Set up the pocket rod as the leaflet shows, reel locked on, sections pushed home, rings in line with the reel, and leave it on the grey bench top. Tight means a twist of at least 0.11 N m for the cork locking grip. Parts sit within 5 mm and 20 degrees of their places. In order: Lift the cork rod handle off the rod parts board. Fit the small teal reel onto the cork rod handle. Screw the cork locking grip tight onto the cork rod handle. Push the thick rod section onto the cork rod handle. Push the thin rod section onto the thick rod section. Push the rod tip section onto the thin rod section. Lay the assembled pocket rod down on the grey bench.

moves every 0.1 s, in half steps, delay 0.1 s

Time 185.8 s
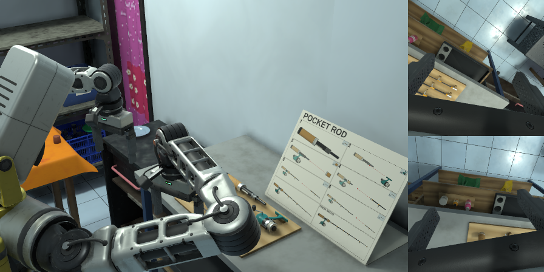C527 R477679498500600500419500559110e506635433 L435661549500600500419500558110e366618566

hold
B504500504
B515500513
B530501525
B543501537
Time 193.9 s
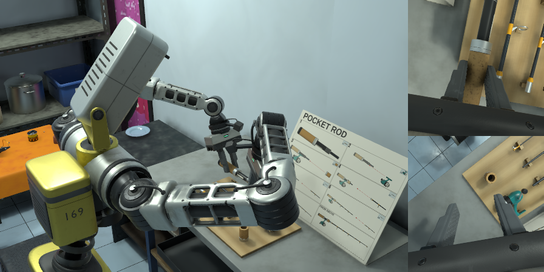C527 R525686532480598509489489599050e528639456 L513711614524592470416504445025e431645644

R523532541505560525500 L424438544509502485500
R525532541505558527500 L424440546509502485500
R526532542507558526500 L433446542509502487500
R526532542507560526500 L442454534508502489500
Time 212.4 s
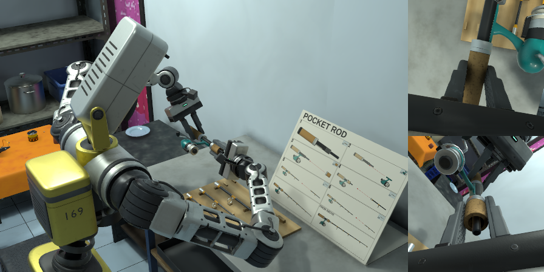C527 R500688609447499585529406518026e526692491 L488689629541589481418526448025e394640649

hold
R497500506e503492505
R491500513
R489498516
R491500515495500505500
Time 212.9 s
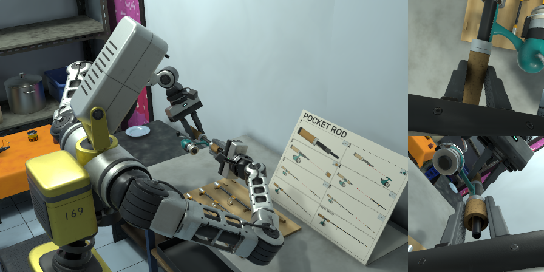C527 R499688611447499584529406517026e526691492 L488689629541589481418526448025e394640649

R495500507476500538500
R497500504455500573500
R498498502444500587500
R498498502442500590500
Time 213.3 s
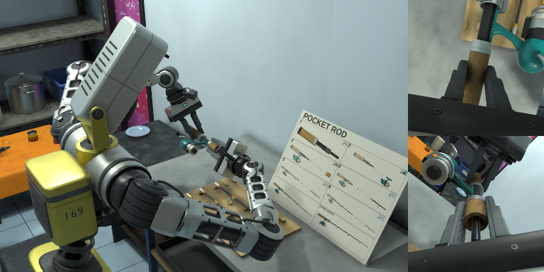C527 R499688612447499585553422533026e527689494 L488689630541589481418526448025e394640649

R498500502441500592500e516464503
R498500502441500592500
R498498502441500592500
R498498502441498592500
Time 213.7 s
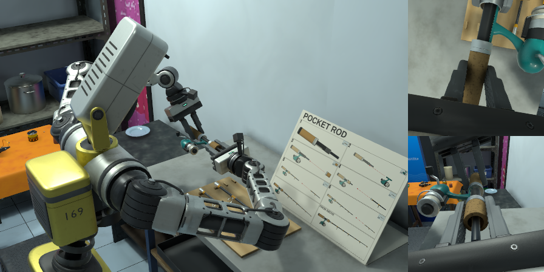C527 R498688613447500585584491553026e530682494 L488689630541589481419526448025e394641649

R498500502443498593500e510462510
R498500502441500592500
R498498502441498592500
R498498502441498592500
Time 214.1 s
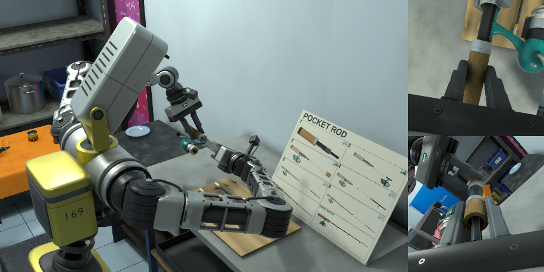C527 R498688613447500585563567540026e532674495 L488689630541589481419526448025e394640649

R498500502441498592500
R498498502443500593500
R498498502443500593500
R498498502441498592500e502464513
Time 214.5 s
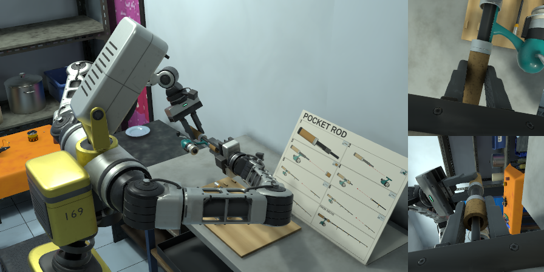C527 R498688613446500584502600502026e533668497 L488689630541589481419526448025e394640649

R498498502441498592500
R498500502443498593500e499464514
R498500502443498593500 Le500506500
R500500502441498592500
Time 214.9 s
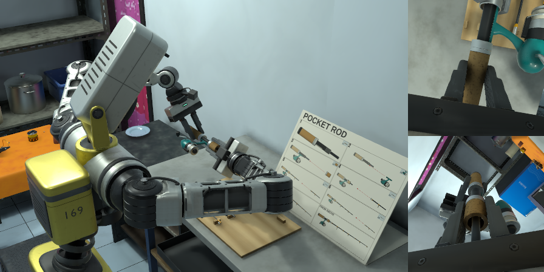C527 R498688613446500584440571462026e533661499 L488689630541589481419526448025e394640649

R498500502441498592500e499468516
R498498502444500591500
R498500502443500593500e494470521
R498500502441498592500
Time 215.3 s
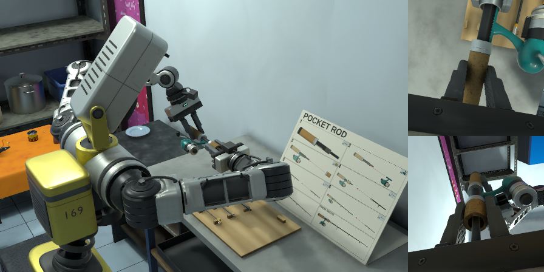C527 R498687613446499584416498446026e533655502 L488689630541589481419526448025e394640649

R498498502441498592500
R498500502443498593500
R498500502443498593500e496494509
R498500502443498593500e497496504
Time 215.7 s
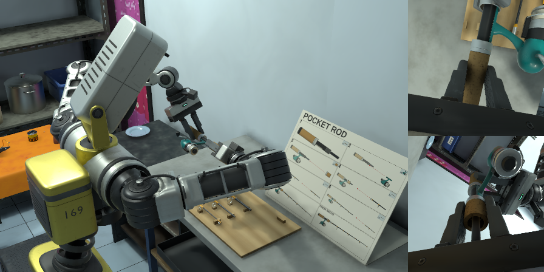C527 R498688613447499585444426464026e532649506 L488689630541589481419526448025e394640649

R498498502443498593500e499500504
R498498502443498593500e500500500
R498500502443500593500
R498500502446500587500
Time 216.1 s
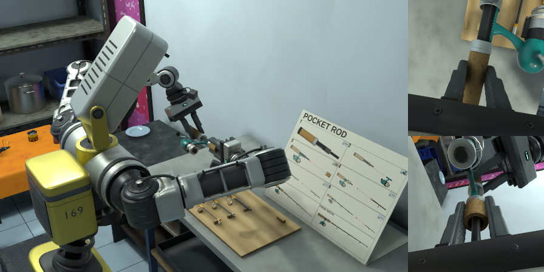C527 R498688613447499585507400504026e531648506 L488689630541589481419526448025e394640649

R498496502467498555500
hold
R498498502499500504500
hold
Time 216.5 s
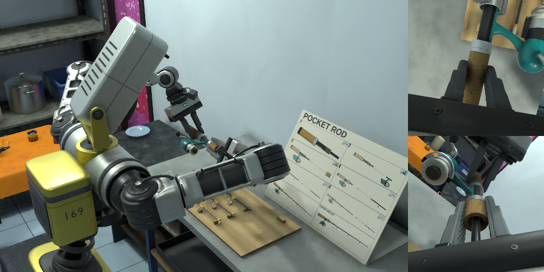C527 R498688613447500585546416528026e531646507 L488689630541589481419526448025e394640649

hold
R498498502500500500512
hold
hold
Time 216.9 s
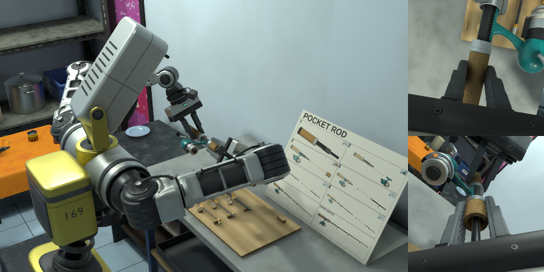C527 R498688613447500585546416529035e531646507 L488689630541589481418526448025e394640649

hold
R500500500505500495500
R500500500526500462500
R500500500547500428500
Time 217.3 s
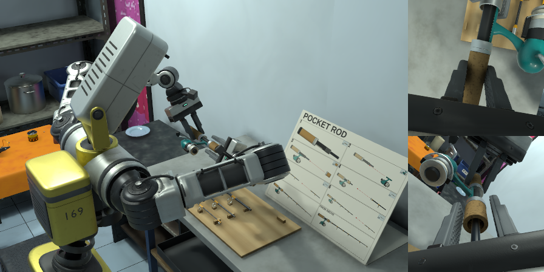C527 R498687613447500585545415527038e531647507 L488689629541589481418526448025e394640649

R500500498554500413500
R500500498556500409500e505518485
R500500500559500408500
R500500502558500410500
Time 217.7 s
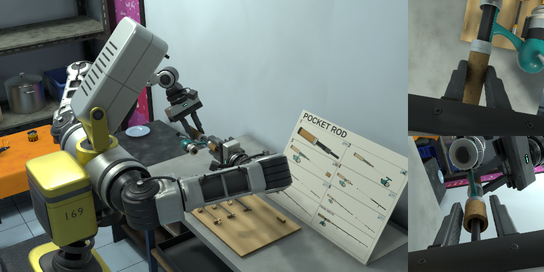C527 R498687613447499584487401491038e532652504 L488689629541589481418526448025e394641649

R500500500556500409500
R500500498556502409500
R500500498558502410500e502526488
R500500500558500410500
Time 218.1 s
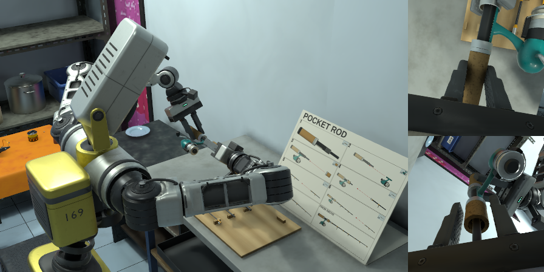C527 R498687613446499584430444455038e533658501 L488689629541589481418526448025e394641649

R500500500556500409500
R500502500556500409500
R500500500556500409500
R500500500558502410500
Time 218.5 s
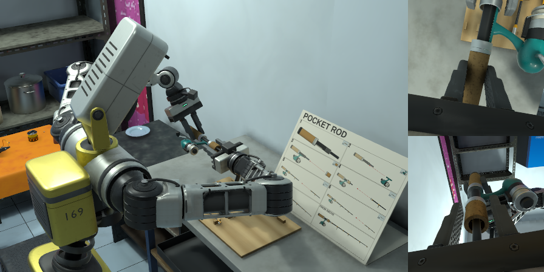C527 R498688613446499584418523447038e533664499 L488689629541589481418526448025e394641649

R498500500558500411500
R500500500556500411500
R502500500556502409500
R500500500558502410500
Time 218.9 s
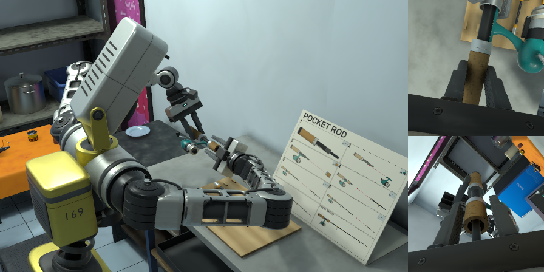C527 R498688613446500584457586472038e532671497 L488689629541589481418526448025e394641649

R500500500558500410500e493526495
R498500500556500409500
R498500500556500411500
R500500500556500411500
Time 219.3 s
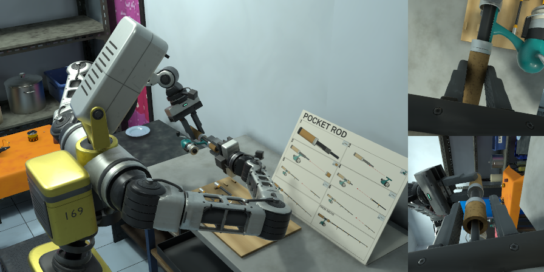C527 R498688613446500584524596515038e531677495 L488689629541589481418526448025e394640649

R500500500558500410500
R498500500558500410500
R500500500556500411500
R500500500556500411500e488526498
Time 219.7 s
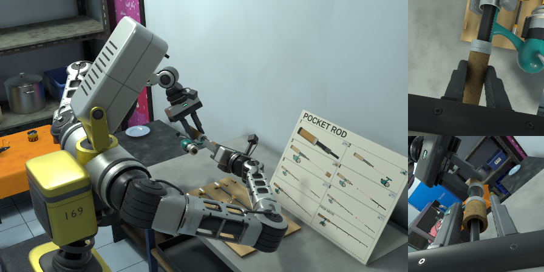C527 R498688613446500584575545548038e528685494 L488689629541589481418526448025e394640649

R500500500558500410500
R500500500558500410500
R500500500558502410500
R500500500558502410500
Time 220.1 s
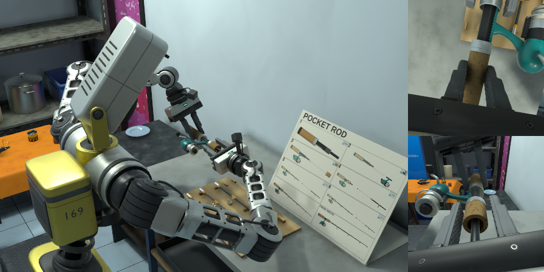C527 R498688613446500584580467551038e525692494 L488689629541589481418526448025e394640649

R500500500556500409500e485524503
R500498500553500417500
R500498500533500447500
hold
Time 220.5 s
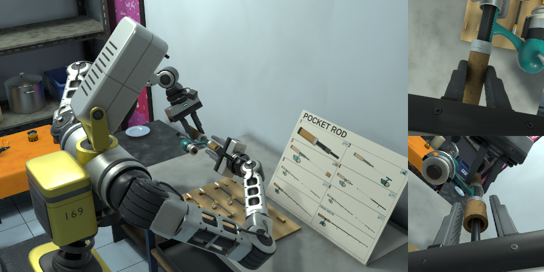C527 R498687613447499585536409522038e521698495 L488689629541589481418526448025e394641649

hold
R498500500500500500493
hold
R500502500500500502493
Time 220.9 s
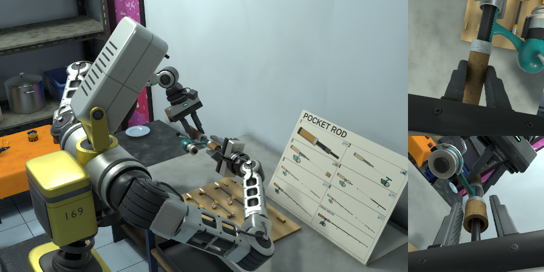C527 R498687613447500585529406517031e521698495 L488689629541589481418526448025e394641649

hold
R500500500500500500493
hold
R500500500497500506493
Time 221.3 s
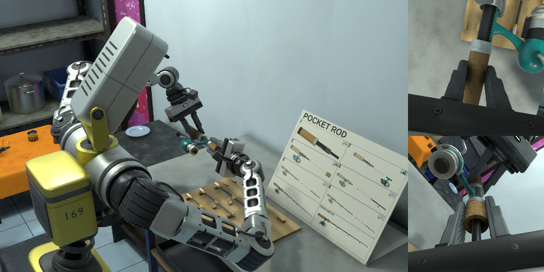C527 R498688613447499585529406518026e521699495 L488689629541589481418526448025e394640649

R500500500476500538500 L500498500498500500500
R500500500453500572500
R500500500444500589500
R500500500444500591500e521466496
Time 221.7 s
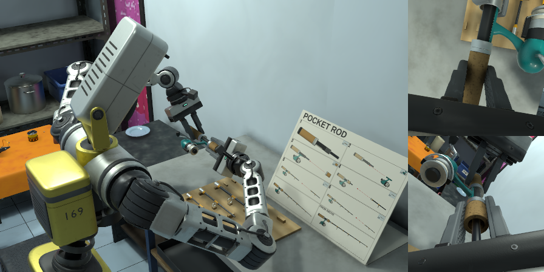C527 R498687613447500585553422533026e522696495 L488689630541589480418526448025e394640649

R500500500444498591500
R500500500444498591500
R500500500442498590500
R500500498442498590500
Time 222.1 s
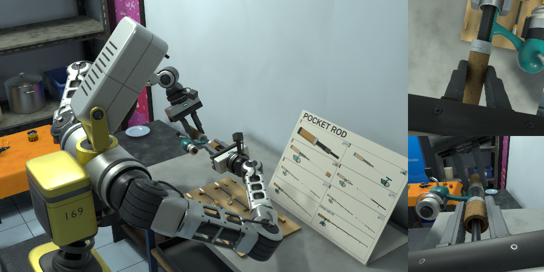C527 R498688613447500585584492553026e526689494 L488689630541589481419526448025e394640649

R498500498444498591500
R498502500444498591500
R500500500442498590500e513462505
R500500500442498590500
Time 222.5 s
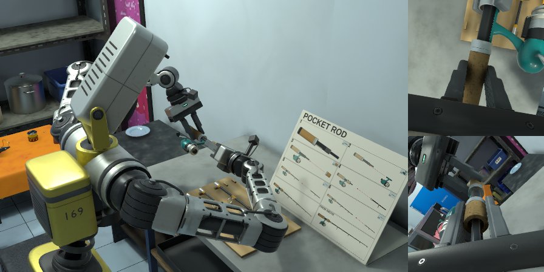C527 R498688613447500585563567540026e529683495 L488689629541589481419526448025e394640649

R500500500444498591500
R498500498444498589500
R498500498444498589500
R498500500442498590500
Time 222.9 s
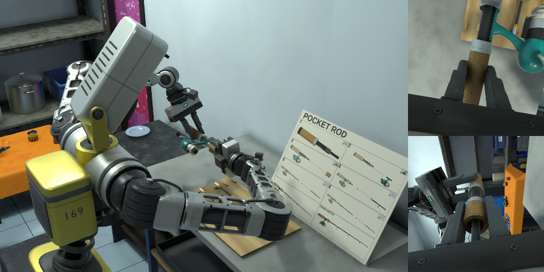C527 R498688613446500584502600501026e531676496 L488689629541589481419526448025e394640649

R500500500442498590500e508460512
R500500500444498591500
R500500500444498591500
R500500498442498590500
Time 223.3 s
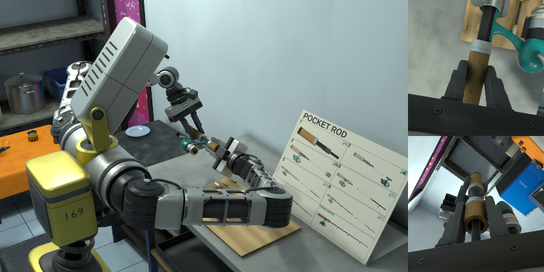C527 R498688613446499584440570462026e533669497 L488689629541589480419526448025e394641649

R500500498442498589500
R498500500442498589500
R498500500442498590500
R498500500444498591500e499464516
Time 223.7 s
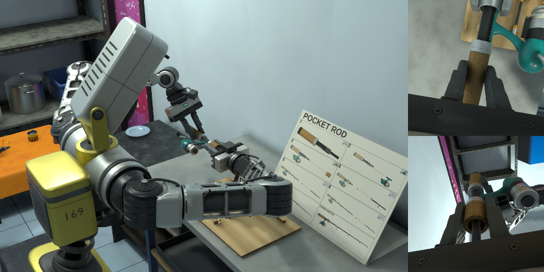C527 R498688613446499584416497446026e533663499 L488689629541589480419526448025e394641649

R500500500444498591500
R500500498444498591500
R500500498444498591500
R500500500444498591500
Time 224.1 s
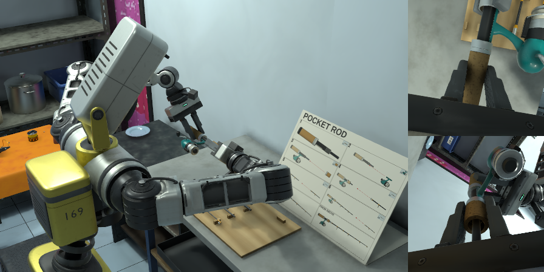C527 R498688613447499585444425464026e533656502 L488689629541589481419526448025e394640649

R500500500444498591500e494470521
R498500500444498591500
R500500498444498591500
R500502498447498585500
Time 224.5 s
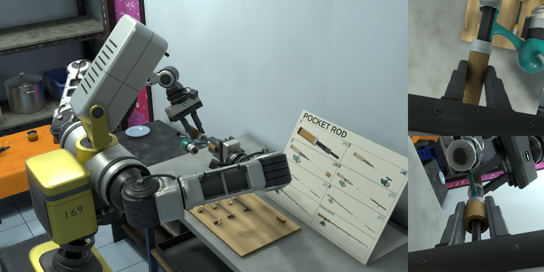C527 R498687613447500585508400504026e532650506 L488689630541589481419526448025e394639650

R500500500467500553500e494484511
R500500500490500518500
R500498498499500504500
R500498498
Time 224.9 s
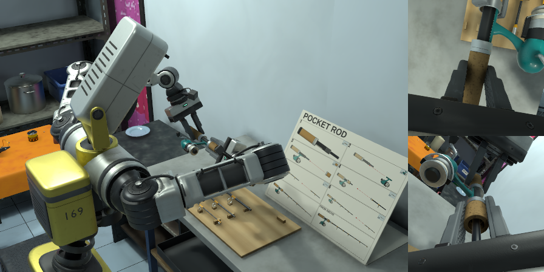C527 R498688613447500585546416528026e531647508 L488689630541589481419526448025e394641649

R500500498500500500512
hold
R500500500
hold
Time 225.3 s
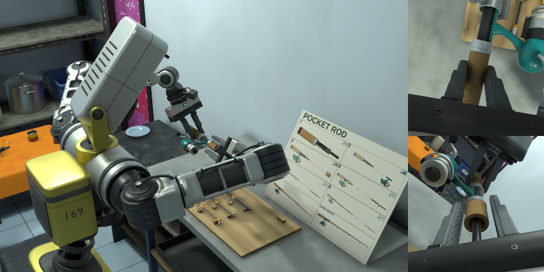C527 R498688613447500585546416529038e531646507 L488689630541589480419526448025e394640649

R500500500505500495500
R500500500526500462500
R500500500545500427500
R500500500554500411500e506522491
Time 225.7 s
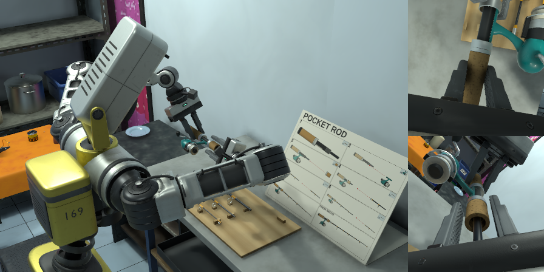C527 R498688613447499585536409521038e531648507 L488689630541589480419526448025e394641649

R500498500556500409500
R500500500558500410500
R500502500558500410500e505528487
R500500498556500409500
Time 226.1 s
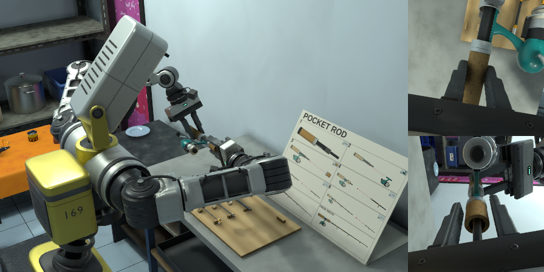C527 R498688613446499584470407480038e532654504 L488689629541589480419526448025e394640649

R498498500556500409500
R498500500558500410500
R500500500558502410500e502528490
R500500500556502409500
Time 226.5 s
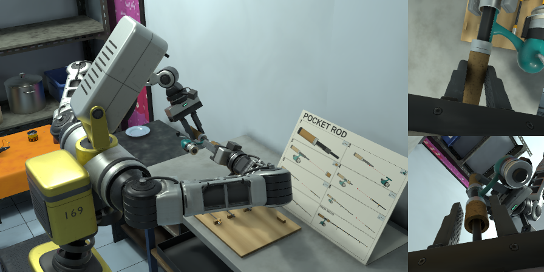C527 R498688613446499584422462449038e533660501 L488689629541589480419526448025e394640649

R500498500556500409500
R500500498558500410500
R500502498558500410500
R500500500556500409500
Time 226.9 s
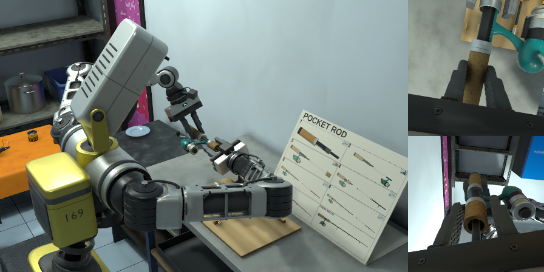C527 R498688613446499584424542451038e533666498 L488689629541589480419526448025e394641649

R500500500556502409500
R500500500558502411500
R500500500558500411500
R500500500556500409500e493522497
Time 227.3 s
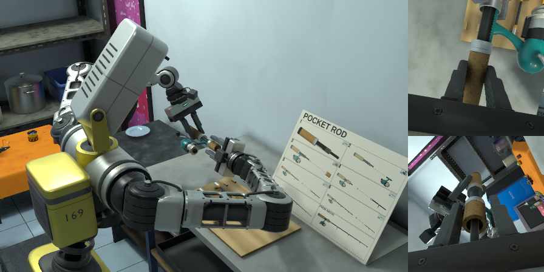C527 R498688613446500584473595483038e532673496 L488689629541589480419526448025e394641649

R500500500556500409500
R500500500556500409500
R500502500558500411500
R500500500558500411500
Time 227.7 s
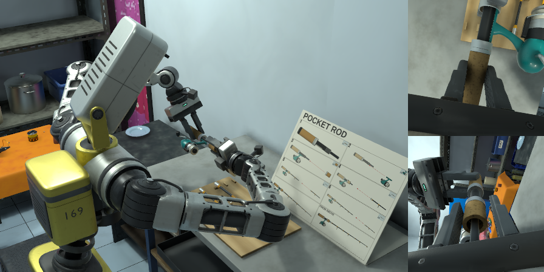C527 R498688613446501584540588525038e531679495 L488689629541589480418526448025e394640649

R500500500556502409500
R498500500556502409500
R500500500558500411500e488528500
R500500500558500411500
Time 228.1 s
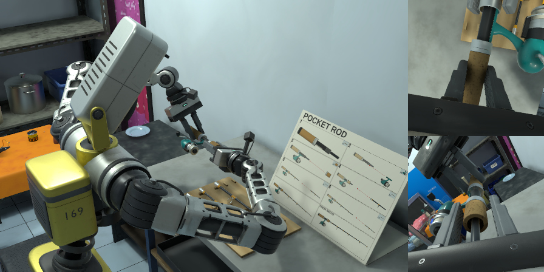C527 R498688613447501585582527551038e528686494 L488689629541589480419526448025e394640649

R500498500556500409500
R498500500556500409500
R498500500556500409500
R500500500558500410500
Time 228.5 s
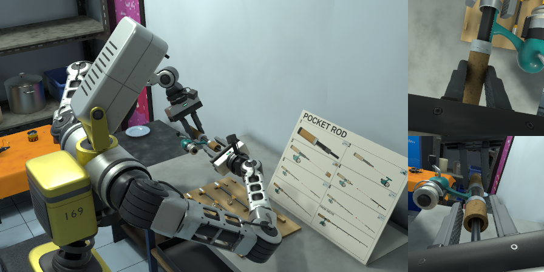C527 R498687613447500585573448546038e525693495 L488689629541589480419526448025e394641649

R500498500553500417500
R500502500533500447500
R500500500
hold
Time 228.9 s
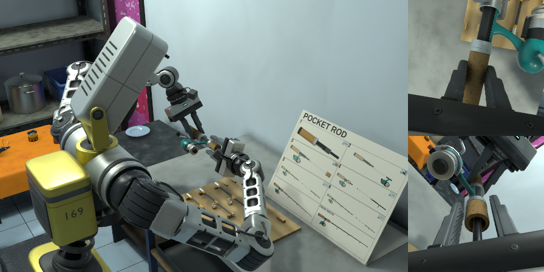C527 R498688613447500585530406518038e521699496 L488689629541589480419526448025e394641649

R500498500500500500493
hold
R500500500
hold
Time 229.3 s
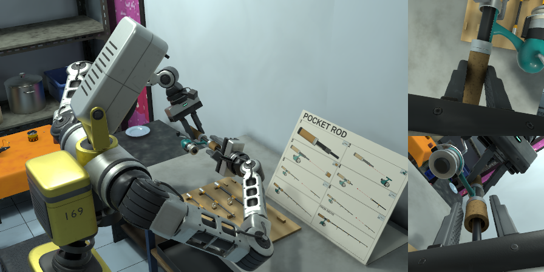C527 R498687613447500585528406517038e520699496 L488689629541589480419526448025e394641649

hold
R500500500500500502493
hold
R500500500500500500493
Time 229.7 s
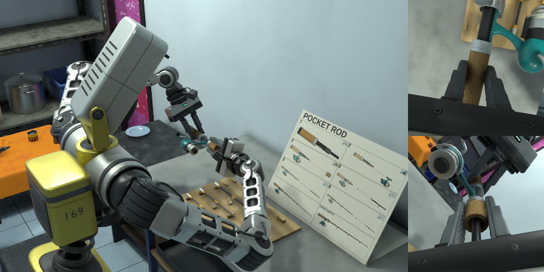C527 R498687613447499585529406518027e520699496 L488689629541589480419526448025e394641649

hold
R500500500500500500493
R500500500497500507500
R500500500476500538500e513484496
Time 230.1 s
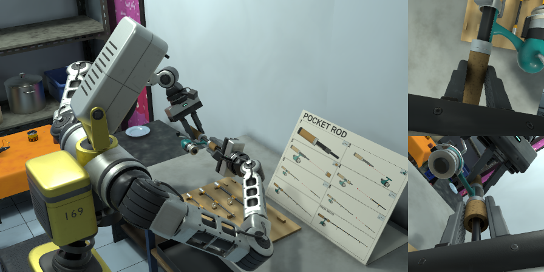C527 R498687613447499585530406518027e520699496 L488689629541589480418526448025e394641649

R500500500455500573500
R500500500444500587500
R500500500442500590500
R498500500442500590500
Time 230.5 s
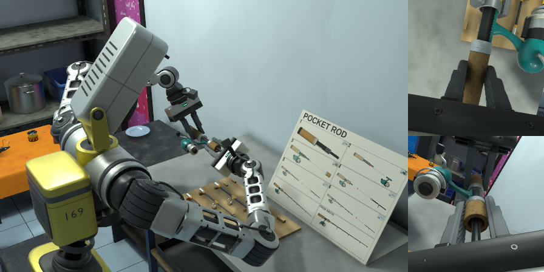C527 R498687613447500585571445544027e524695495 L488689630541589480419526448025e394641649

R498500500444500591500e518464500
R500500500444498591500
R500500500442498590500
R498500500442498590500
